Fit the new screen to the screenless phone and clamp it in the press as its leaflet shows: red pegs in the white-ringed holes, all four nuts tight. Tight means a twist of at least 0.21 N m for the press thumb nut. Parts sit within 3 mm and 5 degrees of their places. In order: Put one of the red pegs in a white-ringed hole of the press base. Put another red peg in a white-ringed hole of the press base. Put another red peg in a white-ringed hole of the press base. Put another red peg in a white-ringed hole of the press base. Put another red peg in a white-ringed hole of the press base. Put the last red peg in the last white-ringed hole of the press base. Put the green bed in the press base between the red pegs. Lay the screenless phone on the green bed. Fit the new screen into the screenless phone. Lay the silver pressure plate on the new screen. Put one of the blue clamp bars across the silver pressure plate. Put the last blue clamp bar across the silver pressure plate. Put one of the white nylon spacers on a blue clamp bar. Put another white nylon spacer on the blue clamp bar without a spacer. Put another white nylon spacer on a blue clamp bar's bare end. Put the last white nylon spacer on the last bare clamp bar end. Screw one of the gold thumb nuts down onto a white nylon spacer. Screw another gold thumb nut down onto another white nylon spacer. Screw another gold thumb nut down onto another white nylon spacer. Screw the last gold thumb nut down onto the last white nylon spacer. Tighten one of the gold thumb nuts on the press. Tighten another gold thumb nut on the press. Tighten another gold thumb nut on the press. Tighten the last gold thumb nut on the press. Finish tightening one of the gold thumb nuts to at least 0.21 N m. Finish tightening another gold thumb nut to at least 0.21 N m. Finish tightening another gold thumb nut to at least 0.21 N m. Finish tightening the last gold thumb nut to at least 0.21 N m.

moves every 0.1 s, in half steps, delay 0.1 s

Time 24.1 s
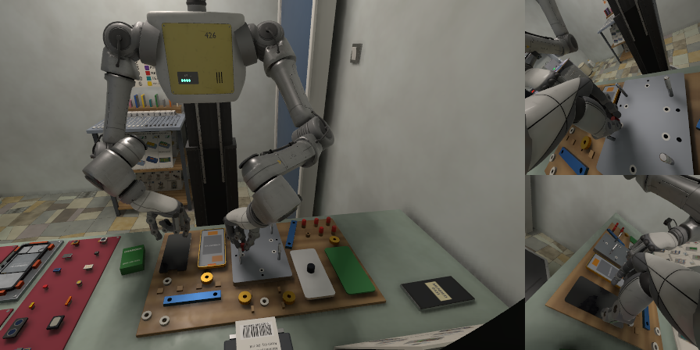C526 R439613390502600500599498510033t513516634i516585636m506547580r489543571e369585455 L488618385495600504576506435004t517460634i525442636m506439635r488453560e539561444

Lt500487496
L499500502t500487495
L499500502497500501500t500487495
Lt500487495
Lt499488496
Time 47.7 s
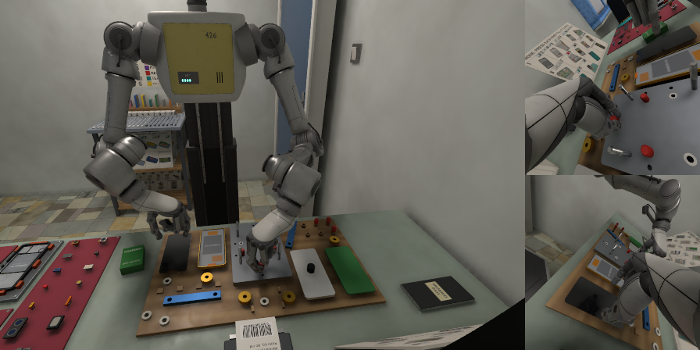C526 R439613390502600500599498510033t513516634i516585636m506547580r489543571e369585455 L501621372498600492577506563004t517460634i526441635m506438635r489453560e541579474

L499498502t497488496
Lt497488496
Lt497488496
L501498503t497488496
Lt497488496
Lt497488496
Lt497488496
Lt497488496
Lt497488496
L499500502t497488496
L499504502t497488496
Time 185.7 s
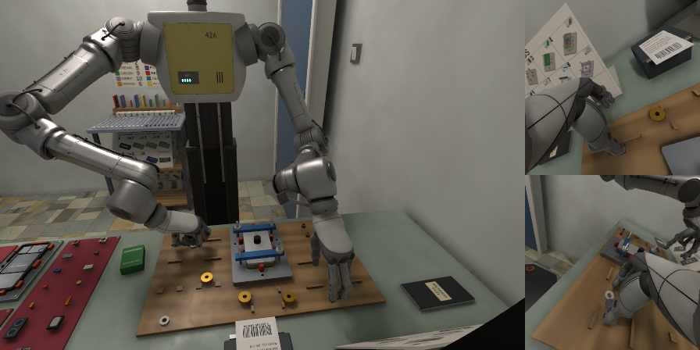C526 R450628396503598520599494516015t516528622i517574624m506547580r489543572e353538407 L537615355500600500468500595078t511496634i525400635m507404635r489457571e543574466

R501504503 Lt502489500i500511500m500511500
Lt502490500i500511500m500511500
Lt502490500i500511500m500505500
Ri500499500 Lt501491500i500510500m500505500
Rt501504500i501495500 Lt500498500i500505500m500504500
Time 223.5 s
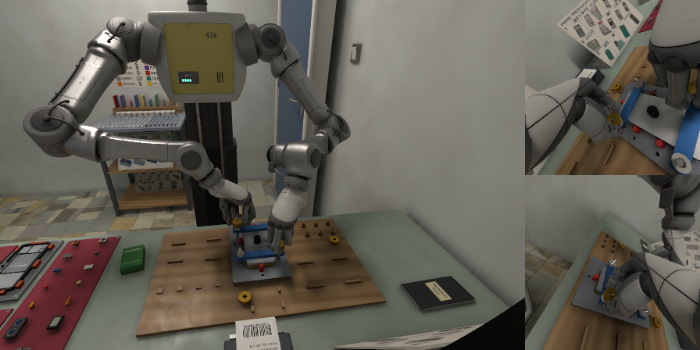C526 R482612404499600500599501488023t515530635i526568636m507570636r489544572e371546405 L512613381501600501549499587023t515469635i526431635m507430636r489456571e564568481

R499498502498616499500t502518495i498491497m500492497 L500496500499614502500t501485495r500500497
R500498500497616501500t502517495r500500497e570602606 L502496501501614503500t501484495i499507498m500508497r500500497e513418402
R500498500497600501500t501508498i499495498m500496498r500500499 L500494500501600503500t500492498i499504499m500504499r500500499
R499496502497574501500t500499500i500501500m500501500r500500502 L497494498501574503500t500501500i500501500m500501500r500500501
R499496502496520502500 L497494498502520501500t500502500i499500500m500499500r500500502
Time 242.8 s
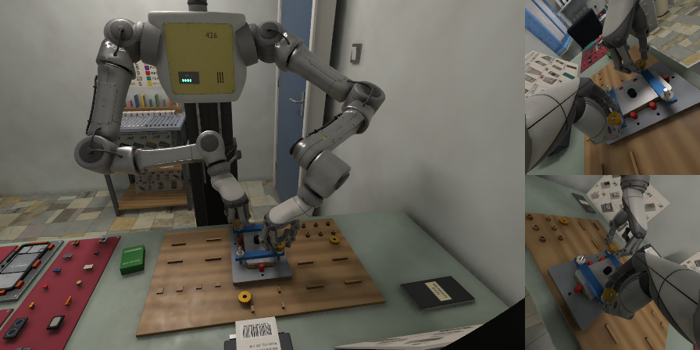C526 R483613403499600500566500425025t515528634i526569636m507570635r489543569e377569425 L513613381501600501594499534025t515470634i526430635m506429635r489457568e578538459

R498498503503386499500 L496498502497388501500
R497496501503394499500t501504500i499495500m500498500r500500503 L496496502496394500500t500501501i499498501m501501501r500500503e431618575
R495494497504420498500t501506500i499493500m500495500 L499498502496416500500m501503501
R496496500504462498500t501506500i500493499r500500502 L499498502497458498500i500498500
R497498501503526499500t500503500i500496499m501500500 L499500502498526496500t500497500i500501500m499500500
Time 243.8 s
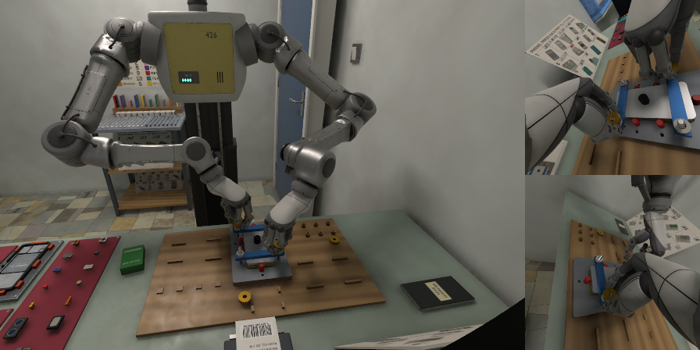C526 R483613404500600501586501448020t515531635i527567636m507569635r489543569e372561417 L512614381501600500580499560022t515469634i525432635m507430635r489457569e578544467

R499498502497588501500t500505499i499496499m500498499r500501500e571562571 L498492499501586503500t500496499i500502499m500502499r500499500
R499498502497556501500t500499500i500501500m501501500r500500502 L496492500501556503500t500502500i500501500m500501500r500500502
R498498503496492502500 L497494501502494501500i499500500m500499500
R498498503497432501500i500502500m500502500e448454441 L497496501503432499500t500502500i499500500e523514546
R496498502499400502500t500499500 L496498502501400498500i500499500m500499500e519552581
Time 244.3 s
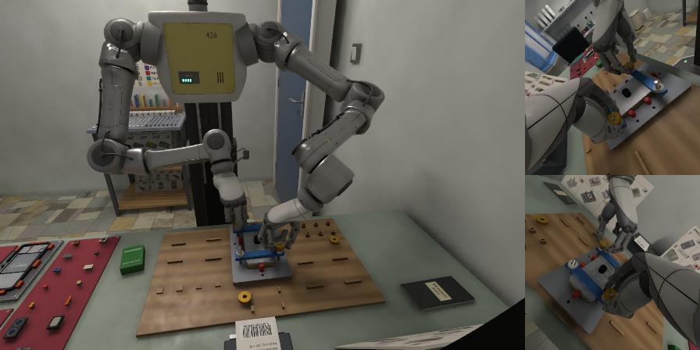C526 R483613403500600500545500411023t515529635i527568636m507570635r489544569e383574432 L513613381500600500600500509024t515470634i526430635m506429635r489457569e576535454

R496498502500392500500t500498500i500503500m500503500 L496496502497392501500m500499500e499586594
R499498502503388499500t500497500i500503500m500503500 L496498502497390501500
R499498502503386499500t501503500i499496499m500499500r500500502 L496498502497390501500t500499500i500501500m500501500r500500502
R497494498504406498500t501508500i499491499m500495500 L497498501496404500500t501496500i500504500m500505500
R495494497504434498500 L499498502496430500500t500499500i500505500
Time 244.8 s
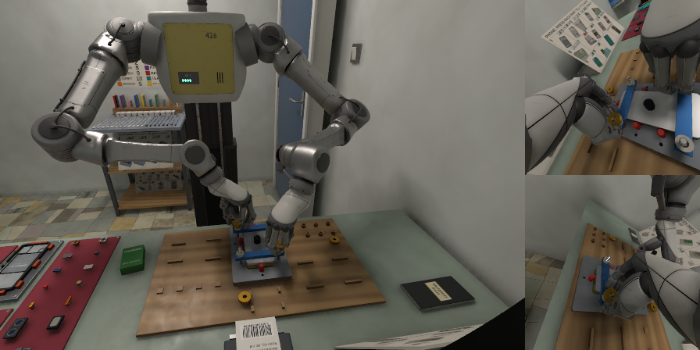C526 R483613404499600498599501487028t515527635i527571636m507573635r489543570e372547406 L512613381500600502551499586027t515471634i526429635m506428635r489457570e573556475

R496496500504494498500t500502499i499498499m500495500 L498498503497492498500i500505500m500505500
R499496502503558499500t501507498i498495498m500498499 L496500502499560497500t500496499i500502499m500502499
R499498502501596498500t502514496i498492497m500496498r500500497 L496500502499598497500t501489497i499504498m500505497r500500498e569394437
R497498501498608499500t502520495i498489497m500493497 L501498503500606500500t502483496i499506498m500507497r500500497
R497498501498610499500t502520495r500500497e534620602 L502498501502608501500t502483495m500507497r500500497e530390405
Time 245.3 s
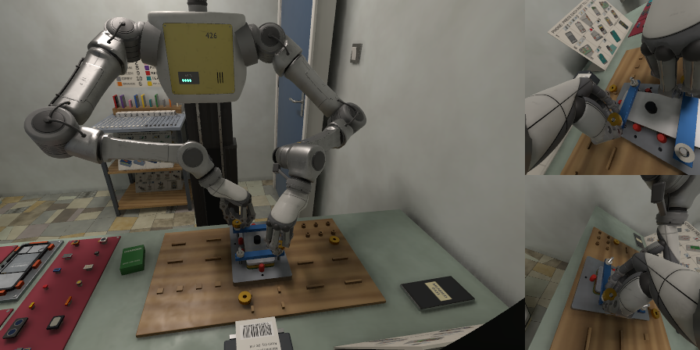C526 R483613404500600501597501476021t515530635i526567636m507569636r489543571e371551409 L512614381501600500560499580022t515470634i526432635m506432635r489457571e575553474

R497498501497610501500t502519495m499493497r500500497 L503498499502606501500t501484496r500500497
R497498501497598501500t501510497i499494498m499496498r500500499 L500496500501596503500t501492498i499504499m500504498r500500499
R499498502497576501500t500501500i500499500m500499500r500500501e565548558 L497494501501576503500t500501500i499501500m500501500r500500501
R499498502497548501500t500499500i500500499m501501500 L497496501502548501500t500502500i500500499m500501500r500500502
R499498502499522502500t500499500i500501500 L496496500503522499500t500502500m500500499
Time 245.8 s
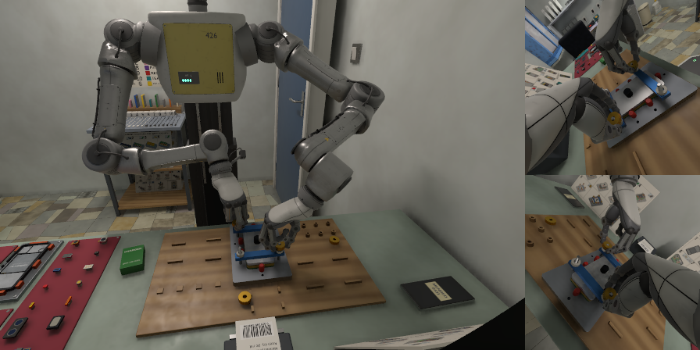C526 R482613404501600501542500409021t515531635i527567636m506569635r489543567e383575432 L513613381500600499600500506022t515468634i526431636m506430635r489457567e576536454

Rm500501500 Lt500501500i500500499m500499499
R498498503499500502500t500499500i499501500m500501500 Lt500501500m500499500
Rt500497500i499503500m500503500
Ri499504500m500503500
Rt500499500
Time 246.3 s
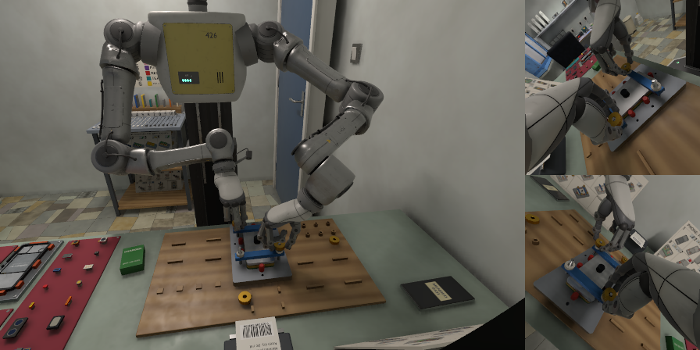C526 R482613404500600500533500406026t515528635i526570636m507571636r489544569e386576434 L513613381500600500600500496026t515471634i526430635m506429635r489457569e574535451

R499498502500480500500t500501500m499500500r500500501 L498498503500482500500
R499500502500438500500t500502499i500500499r500500502 L501498503501440498500
R497500501500404500500r500500502e423432420 L500498504501406498500e530532576
R494498501501390498500t500501500m500499500 L495496504497390501500t500499500e504588605
R494496501501386498500t500501500r500500501 L496498502496386502500i499501500e472624610
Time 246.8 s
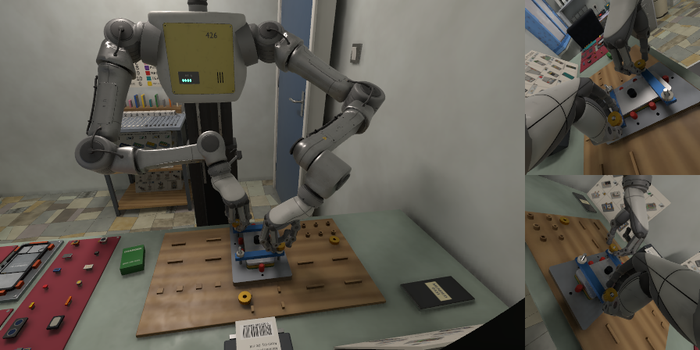C526 R483613404499600500567501426028t515528634i526572635m506573636r489543570e378569425 L513613381501600502594498534027t515472634i526429635m506428636r489457569e578538459

R497496501504386498500 L499498502497384501500i499500500
R498496499504396498500t501503500i500498500m500497500 L499498502497394498500i500501501m500503500r500500502
R495494497504422498500t501506500i500495500m500494500 L499498502497420498500t500498500i500500501m500502499
R497494498504468498500t500501500e519432460 L499500502497466498500t501492498i500503499m500504498r500499500
R499496502503534499500i500495500m500499499 L498500503497532498500t501486497i499506498m500506498r500500497
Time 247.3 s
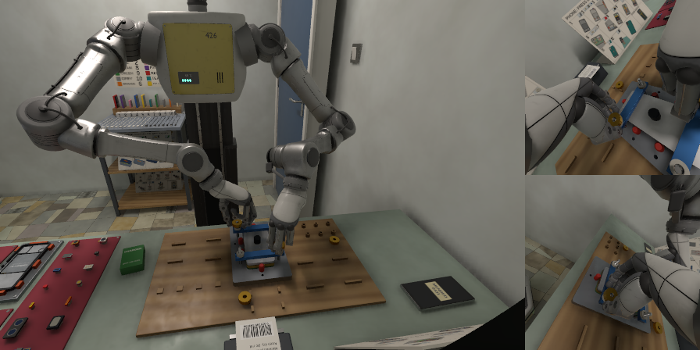C526 R482613404499600499600501509024t515530635i526571635m507570636r489543571e374537400 L512613381499600501529499596025t515471634i526430636m506430636r489457570e566566480

R500498504501584498500t501507498i499499499m500497498 L496500502498586499500t501487497r500500497
R497498501499608497500t502515497i499497499m500495498r500500498 L499498502500608500500t501487497m500506498r500500497e571382422
R497498498498614499500t502520495i499496498m500491497r500500497 L501498503500612500500t501486496r500500497
R498498499497616501500t502518495i499494498r500500497 L502498501502612501500t501486496r500500497e511410400
R500498500497608501500t501511497i499496499m500494498r500500499 L500498500502606501500t500491498i499503499m500504499r500500499
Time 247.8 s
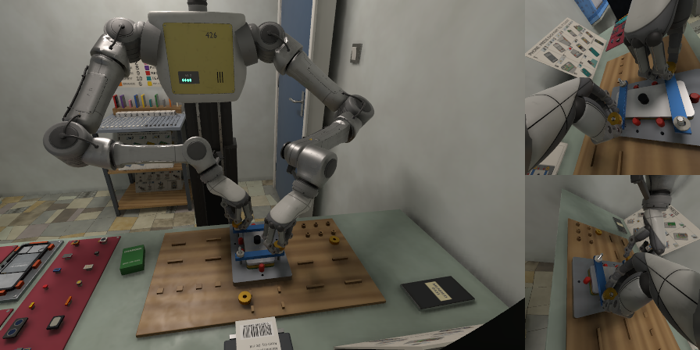C526 R482613404500600501584501445021t515531635i526568635m507569636r489544569e372562418 L513613381501600500582499557021t515468634i526431635m506431635r489456566e577546468

R497498501497584501500t500502500i500499500m500499500r500500501e567556566 L497496501501584503500t500499500i500501500m500501500r500500501
R497498501t500499500i500501500m500501500r500500502 Lt500501500i500501500m500501500r500500502
R497498501496472502500t500499500i500501500 L497498501503470499500t500501500i500499500m500499500
R499498502497416501500t500499500i500501500m500501500e436440429 L499500502503416499500t500501500
R496498502500394500500i500502500m500502500 L496498502500394500500e513560587
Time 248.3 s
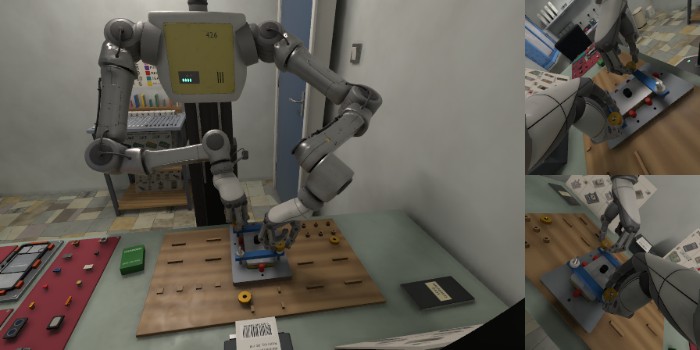C526 R483613404500600500549500413024t515529635i526569635m507570636r489543570e382573430 L513613381501600500599499514024t515470634i526430635m506430635r489456567e575539456

R496498502501390498500t500499500 L495496504499392502500e481602600
R497496501503388499500 L496496502497390501500
R497494501503392499500t501505499i500499500m500496499r500500501 L499498502496392500500t500500501i500502500m501502500r500500505
R497494498504416498500t501508499i500496500m500493499 L499498502496414500500i500504500m501500500
R497494498504454498500t501504499 L498498503497452498500i500505500
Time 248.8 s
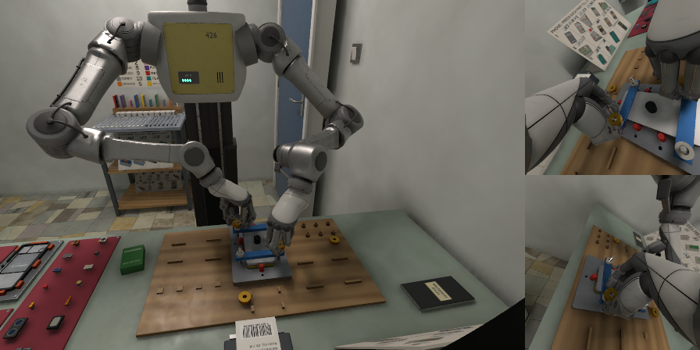C526 R483613404498600498600501494026t515529635i526571635m507572636r489544570e372544404 L513613381499600501544499590025t515471634i526429635m507429635r489456568e570561478

R498496499504520498500t500501499i500496500m500500499 L496500502498518496500t501494498i500501499m500502499r500500501
R501498503501576498500t501505499i499499500m500497499 L496500502499578497500t501488496i499504498m499505498r500500497
R498498503500606500500t501513497i499497499m500495498r500500498 L501498503500606500500t502483495i499505498m499508497
R497498501498614499500t502519495i499495498m499492497r500500497e516636610 L502496501502612501500t501484496r500500497e554380408
R500498500498616499500t502518495i499493497m499491496r500500497 L503496499502612501500t501486497r500500497
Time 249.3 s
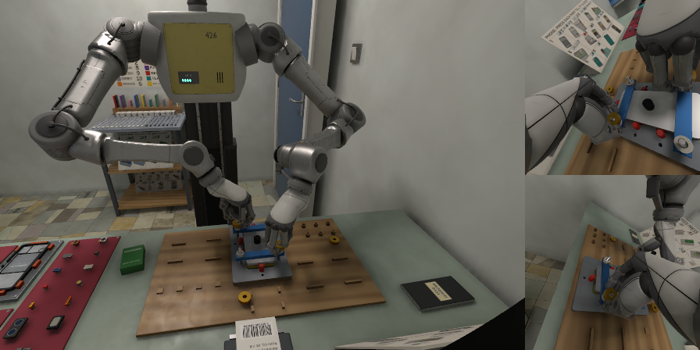C526 R482613404499600501595501468022t515531634i526569636m507570636r489544571e371554411 L512614381501600500566499575021t515469634i526432635m506430635r489456569e575553473

R500498500497612501500t501512497i499495499m500493498e570594595 L501494498501610503500t500490497i499504499m500506498
R499498502497588501500t500504499i500499500m500498500r500500501 L499492497501588503500t500497499i500501500m500502500r500500501
R499498502496552502500t500499500i500501500m501501500r500500502 L497494498501552503500t500501500i500499500m500499500
R499498502497486501500i500501500m500501500 L498496499502484501500
R499498502497424501500t500499500i500502500m500502500e440444433 L499496502503424499500
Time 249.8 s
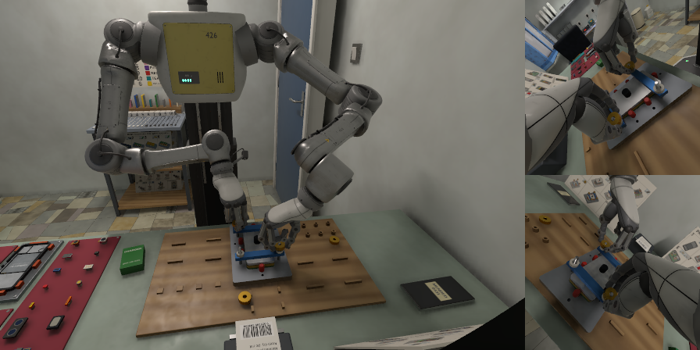C526 R482613404500600501540501408023t515530634i526569635m507570636r489544569e384575432 L513614381500600499600500503023t515469634i526431635m506429635r489456568e574538454

R496496502498394499500 L495498504500396500500e518550583
R496496502500390500500t500499500i500502500m500502500 L494496501497392501500e487596598
R497498501503388499500 L496496502497390501500
R497496501504390498500t500503500i500498500m500497499r500500502 L497498501497390501500t500499500r500500503
R497494498504412498500t501506500i500495500m500494499 L497498501496408500500t500500501i500499500m500504500
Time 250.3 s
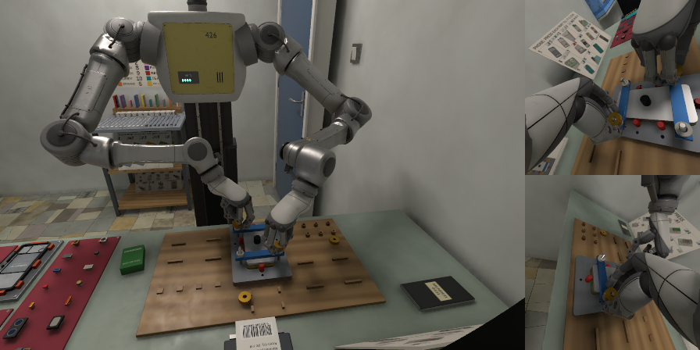C526 R483614404498600499596501471027t515529634i526572635m507573636r489544570e371553410 L513613381500600502564499577025t515470634i526430635m506429635r489456569e574554474

R498494496504444498500t501503500r500500501 L499498502497440498500
R498496499503506499500t500501500i500495500m500499500 L498498503497506498500t500499500m500504501
R499496502503568499500t501506498i499498499m500498499 L496500502499568497500t501494499i499501500m501500500
R498498503501602498500t501513496i499496498m500497498r500500498 L498500503501602498500t501488497i499504499m500503498r500500498e576390432
R497498501498612499500t502519495i498494498m499493497r500500497 L501498503500612500500t502483495i499507498m500506496r500500497
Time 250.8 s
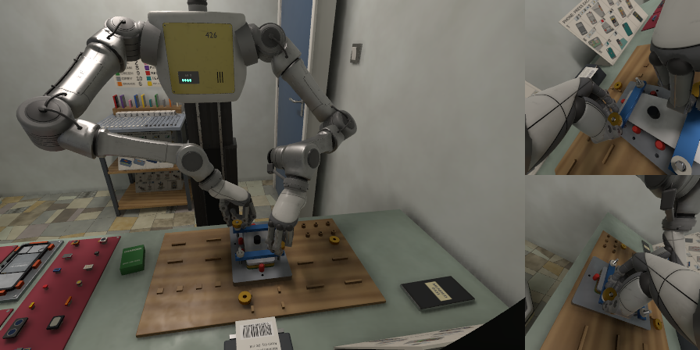C526 R483613404499600500600501491023t515529635i526567636m507570636r489544571e372544404 L512614381501600500546500589024t515470635i526429635m506431636r489456572e570561478

R499498502497616498500t502518495i498492498m499492497r500500497e542620605 L502496501501612503500t501483495m500508496r500500497e527396401
R500498500496614500500t501514496i499493498m500493497r500500498 L500494500501612503500t501487497i499505499m500507498r500500498
R500496500497594501500t500505499i500497499m500497499r500500501 L497492501501592503500t500495499i499502499m500503499r500500501
R499496502497564501500t500499500i500501500m500501500 L496492500502564504500t500501500i499500500m499500500
R499498502497500501500 L497494501502500501500t500501500
